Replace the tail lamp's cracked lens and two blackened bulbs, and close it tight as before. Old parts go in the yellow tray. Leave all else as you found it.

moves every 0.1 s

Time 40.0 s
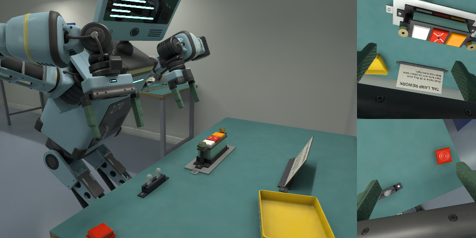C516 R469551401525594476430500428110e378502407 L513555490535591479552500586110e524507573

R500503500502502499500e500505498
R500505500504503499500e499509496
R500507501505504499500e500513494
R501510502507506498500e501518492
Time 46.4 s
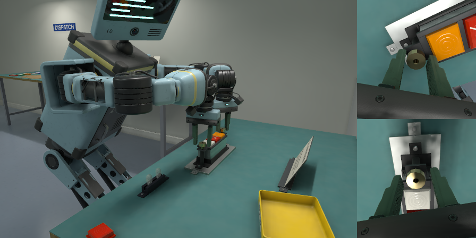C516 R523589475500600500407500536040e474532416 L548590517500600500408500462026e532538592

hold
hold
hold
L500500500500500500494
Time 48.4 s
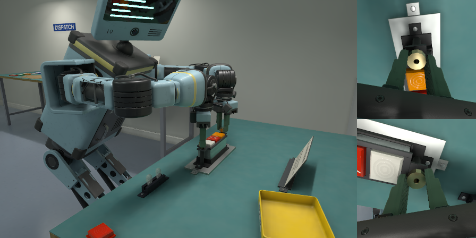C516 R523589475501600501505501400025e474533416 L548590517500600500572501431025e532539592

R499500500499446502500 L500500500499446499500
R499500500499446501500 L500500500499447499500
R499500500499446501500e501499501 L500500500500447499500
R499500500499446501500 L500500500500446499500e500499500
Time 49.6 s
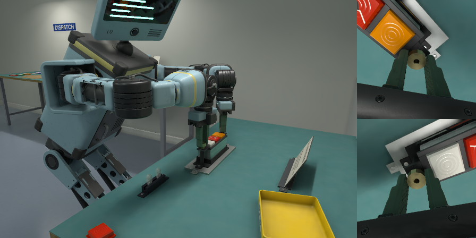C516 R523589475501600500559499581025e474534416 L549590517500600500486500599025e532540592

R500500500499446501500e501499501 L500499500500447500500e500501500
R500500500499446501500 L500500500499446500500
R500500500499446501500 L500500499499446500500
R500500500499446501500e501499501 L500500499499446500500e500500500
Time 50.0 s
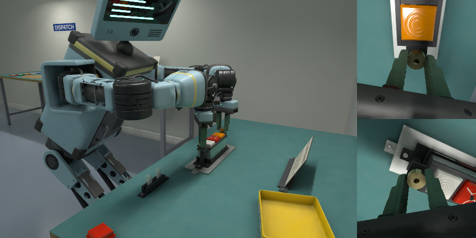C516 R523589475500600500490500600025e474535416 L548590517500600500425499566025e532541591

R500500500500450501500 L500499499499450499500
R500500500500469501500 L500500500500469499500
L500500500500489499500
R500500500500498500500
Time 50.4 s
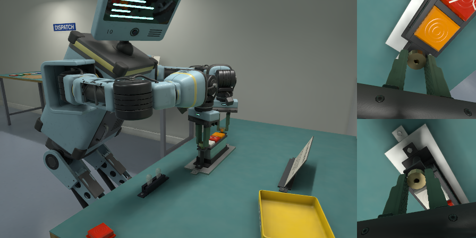C516 R523589475500600500437500578025e474535416 L548590517499600500401499513025e532541591

hold
hold
R500500500500501500514 L500500499500500499514
hold
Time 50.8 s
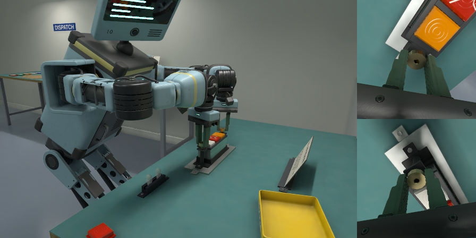C516 R523589475500600500437500578031e474535416 L548590517499600500401499513031e532541591

L500500500
hold
R500500500500503500500 L500500500500504500500
R500500500500522500500 L500500500500523500500
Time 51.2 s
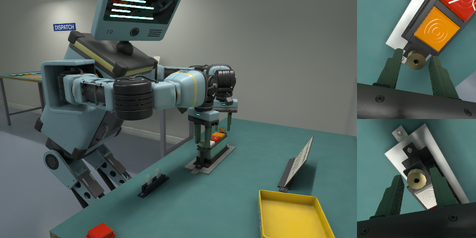C516 R523589475500600500439500579039e474535416 L548590517500600500401500515039e532541591

R500500500499543500500e500496500 L500500500500543500500
R500500500499552500500 L500500500500552500500
R500499500500554499500 L500500500500554500500e500497502
R500500500500554499500 L500500500501554500500
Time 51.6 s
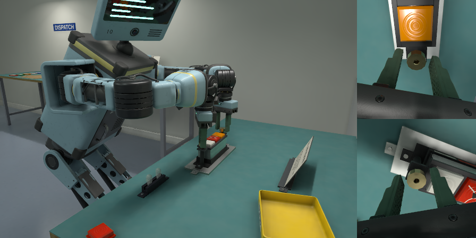C516 R523589475499600500496500600039e474534416 L548590517500600500429500570039e532541592

R500500500500554499500 L500499500501554500500
R500500500499554499500e500498499 L500500500500554500500e500498501
R500500500499554500500 L501500500500554500500
R500500501500554500500 L500500501501554500500
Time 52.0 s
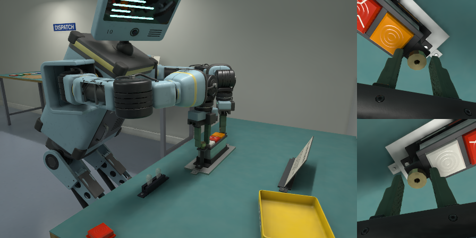C516 R523589475500600500571500570039e474534416 L548590517500600500503500600039e532540592

R500500500500554499500e500498500 L500500500501553500500e500496500
R500500499499554499500 L500500500500554500500
R500499500500554499500 L500499500500554500500
R500500501500554499500e500498500 L500501500501554500500
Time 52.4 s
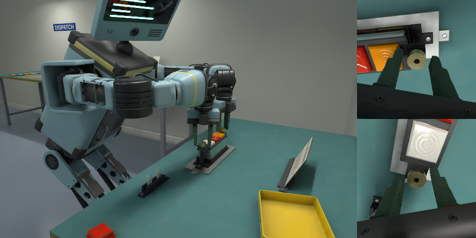C516 R523589475500600500599500485039e474534416 L548589517500600500582500557039e532539592

R500500500500553500500 L500501500501554500500
R500500500500553500500 L500500500501553500500e500496500
R500501500500554499500 L500500500500553500500
R500500500499554499500e499497499 L500499500500554500500
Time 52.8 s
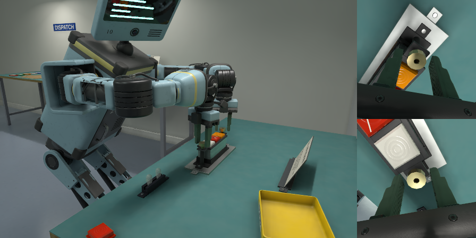C516 R523589475500600500557500418039e474533416 L548590517500600500598500479039e532538592

R500500500500554500500 L500500500500554500500
R500500500500554499500 L500500500501554500500
R499500500500553499500e500497500 L500500500501554500500e500497499
R500500500500554500500 L500500500500554500500
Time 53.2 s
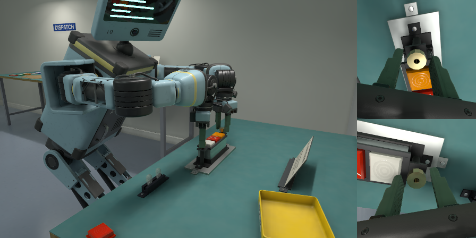C516 R523589475500600500479500402039e474532416 L548590517500600500551500414039e532538592

R500500500500554500500 L500500500500554500500
R500500500499554499500e500498500 L500500500500554500500e500498500
R500500499499554499500 L500500500500554500500
R500500500500554499500e499497499 L500500500500553500500
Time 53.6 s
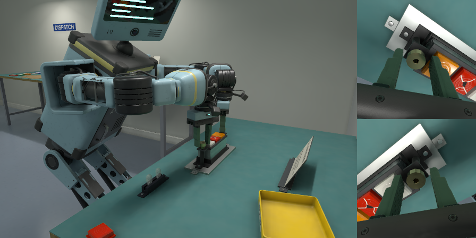C516 R523589475500600499419500441039e474532416 L548589517500600500482500402039e532538592

R500500500500554499500 L500500500501553500500
R500499500500553499500 L500499500501554500500e500497499
R500500500500550499500 L500500500500551500500
R500500500500531500500 L500500500500531500500
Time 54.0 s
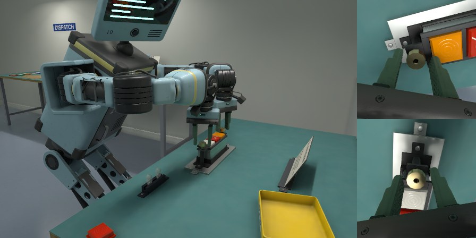C516 R523589475500600500404500527039e474531416 L548589517500600500411500454039e533537592

R500500500500511500500 L500500500500510500500
L500500500
R500501500500499500482 L500500500500500500482
hold
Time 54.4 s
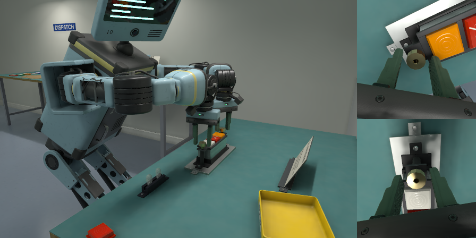C516 R523589475500600500407500536038e474531416 L548589517500600500408500462035e533538592

hold
hold
R500500500500496500500 L500500500500496500500
R500499500500477500494e500498500 L500500500500477500494
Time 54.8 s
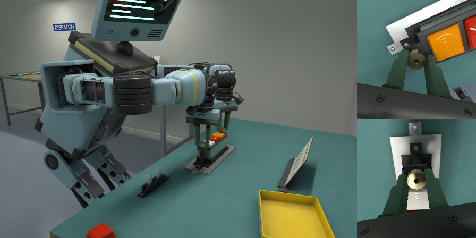C516 R523589475500600500406500533025e474532416 L549589517500600500408500460025e533538592

R500499500500457501500 L500500500499457500500e500499501
R500499500500448501500 L500500500499448500500
R500500501500447501500 L500500500499446500500
R499499500500447501500e500501500 L499500500499446500500e500500501
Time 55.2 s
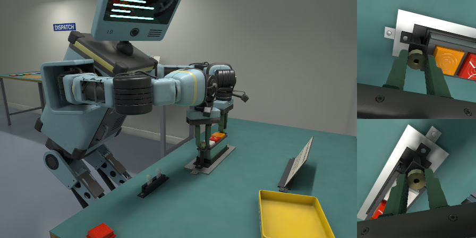C516 R523589475501600500407501462025e474532416 L549589517500600500459501409025e532538592

R499499500500446502500 L499500500499446500500
R499499500500446502500 L499500500499447500500
R499499500500446502500e501499501 L500500500499447500500e500501501
R499500500499446502500 L500500500499446500500
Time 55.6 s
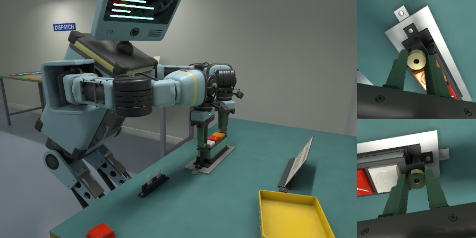C516 R523589475501600501465501406025e474532416 L549589517500600501538501408025e532538591

R499500500499447502500 L500500500499446499500
R499500500499447502500e501500501 L500500500499446499500e500500502
R499500500499446501500 L500500500499446499500
R499499500499446501500 L500500500499447499500
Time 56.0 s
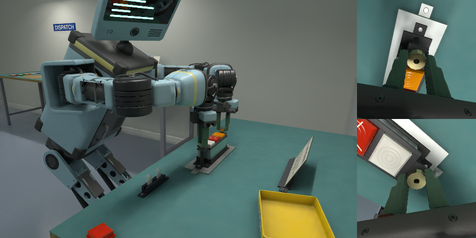C516 R523589475500600501544500410025e474533416 L548589517499600501594501466025e532538591

R499499500499446501500e501499501 L500500499499446499500e500500501
R499500500499446501500 L500500500499446499500
R499500499500446501500 L500500500500446499500
R499500499500446501500e501499500 L500500500500446499500e500500500
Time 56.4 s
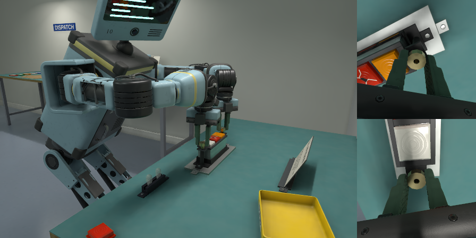C516 R523589475500600500596500472025e474534416 L548589517499600500589501546025e532539592

R499500499500446501500 L500500500500446499500
R499500499500446501500 L500500500500446499500
R500500499499447502500 L500500500500447499500e500500499
R500500499499446502500 L500500500500446500500
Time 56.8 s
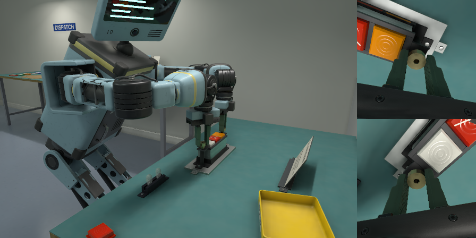C516 R523589475501600500586499551025e474534416 L548589517500600500528500596025e532539592

R500500499500446501500e500499500 L500500500500446500500
R500500499500446501500 L500500500500446500500
R500500499500447502500 L500500500500446500500e500500500
R500500500499446502500 L500500500500446500500
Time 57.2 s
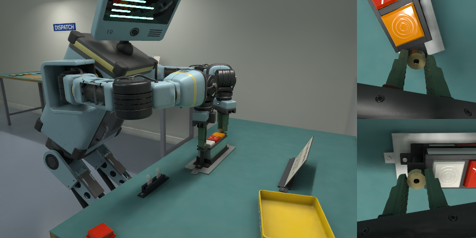C516 R523589475500600501521499598025e474534416 L548589517500600500448500585025e532540592

R500500500499446501500e501498501 L500500500499446500500
R500500500500446501500 L500500500499446500500
R500500500500450501500 L500500500499450500500e500501500
R500500500499469500500 L500500500500469500500
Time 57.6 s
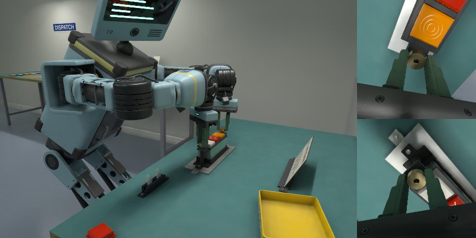C516 R523589475500600500445500583025e474534416 L548589517500600500403500522025e532541591

R500500500500489500500
L500500500500498500500
hold
hold
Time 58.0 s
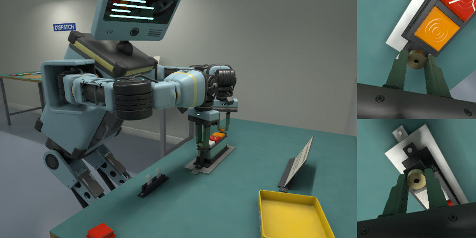C516 R523589475500600500437500577025e474534416 L548589517500600500401500513025e532541591

R500500500500500500514 L500500500500501500514
hold
hold
hold
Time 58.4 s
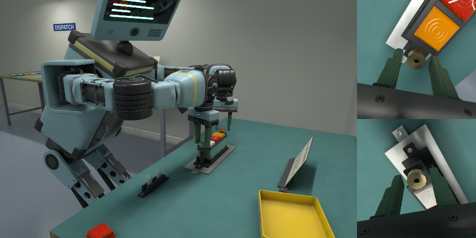C516 R523589475500600500437500577039e474534416 L548589517500600500401500513039e532541591

R500500500499504500500 L500500500500503500500
R500500500499523500500 L500500500500522500500
R500500500500543500500e500498500 L500500500500543500500
R500500500500552499500 L500500500500553500500
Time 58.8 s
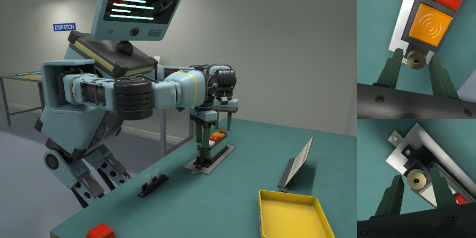C516 R523589475500600500466500594039e474534416 L548589517500600500411500545039e532541591

R500499500500554499500 L500500500500554500500e500497502
R500500500500554499500 L500500500500554500500
R500500500500554499500e500498500 L500500500500554500500
R500500500499554500500 L500500500500554500500
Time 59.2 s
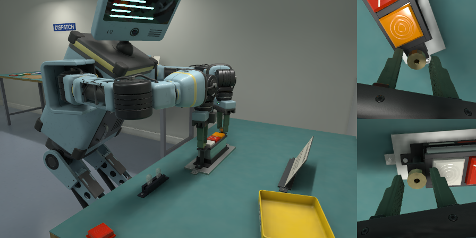C516 R523589475500600500546500589039e474534416 L548589517500600500473500596039e532540592

R500500500499554500500 L500500500500554500500e500496500
R500500501500554499500 L500500500501554500500
R500500500500554499500e499498499 L500500500501553500500
R500500500500554499500 L500501500500553500500
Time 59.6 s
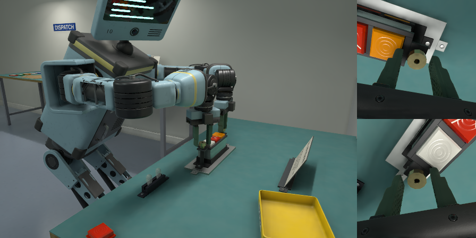C516 R523589475500600500597500526039e474533416 L548589517500600500552500585039e532539592

R500499500500554499500 L500500500500554500500e500498502
R500500500500553500500 L500500500500554500500
R500500500500553500500e500498500 L500499500500554500500
R500500500500554499500 L500500500501554500500
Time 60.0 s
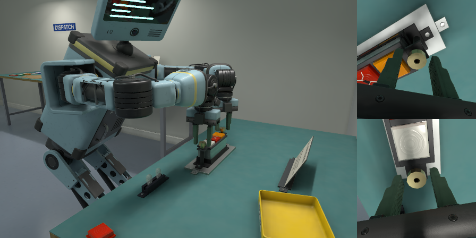C516 R523589475500600500585500447039e474533416 L548589517500600500598500520039e532539592

R500500500499554499500e500497500 L500500500501553499500e500496500
R500501500500554500500 L500500500500553500500
R500500500500554500500 L500500500500554500500
R500500500500554500500e500498500 L500500500500554500500
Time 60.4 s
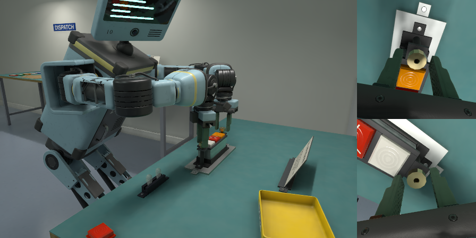C516 R523589475500600500529500404039e474533416 L548589517500600500587500451039e532538592

R500500500500554499500 L500500500500554500500e500497500
R500500500499554499500 L500500500500554500500
R500500500499554499500 L500500500500554500500
R500500500500554499500e500499500 L500501500501554500500
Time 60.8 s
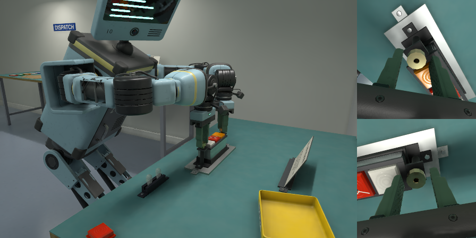C516 R523589475500600500441500419039e474532416 L548589517500600500513500401039e532538592

R500499500500553499500 L501500500501554500500e500496500
R500500500500553499500 L500499500500554500500
R500500500500554499500e499498499 L500499500500554500500
R500500500500554500500 L500501500500554500500
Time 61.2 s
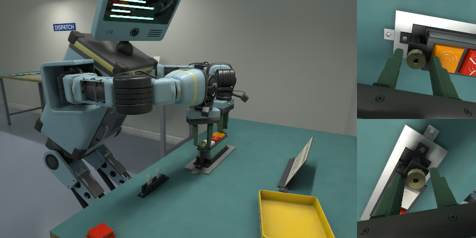C516 R523589475500600500401500488039e474531416 L548589517500600500436500423039e532537592

R500500500500550500500 L500500500500550500500
R500501500500531500500 L500500500500531500500e500497500
R500500500 L500500500
hold
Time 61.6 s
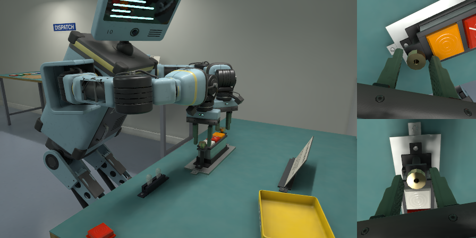C516 R523589475499600500407499536039e474531416 L549589517500600500407500462039e532537592

R500500500500500500482 L500500500500500500482
L500500500
hold
hold
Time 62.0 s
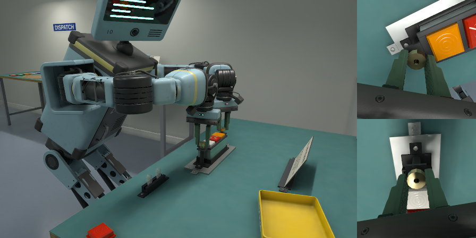C516 R523589475499600500407499536025e474531416 L549589517500600500407500462025e532537592

R500500500500496500500 L500500500500496500500
R500500500500477500494e500498500 L500500500500477500494
R500500500500457500500 L500500500500457500500
R500500500500448500500 L499500500500448500500
